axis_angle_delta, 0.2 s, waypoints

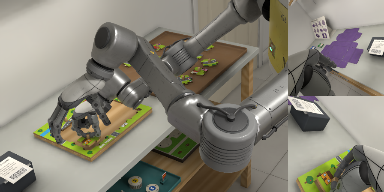R 721 -100 851, 1 -1 -100, 96 -29 1, 0, tips 18 39 122, 19 63 124, 7 48 74, -11 44 66. L 694 225 1111, -1 0 -100, -97 -26 1, 104, tips 9 10 133, 25 -112 135, 6 -113 135, -11 -113 131. Base. Camera 569 1200 1764, -3 -85 -52, -99 9 -10

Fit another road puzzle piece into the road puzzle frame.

right position: 0.1 -0.1 -1.0; rotation: 0.49 -0.85 0.19 0.7; gripper: 0.0; thumb: 0.0 0.3 -0.1; index: 0.0 -0.4 -0.1; middle: 0.0 0.0 0.0; ring: 0.0 0.0 0.0
left position: -0.1 -0.1 0.1; rotation: 1.00 -0.03 -0.06 0.1
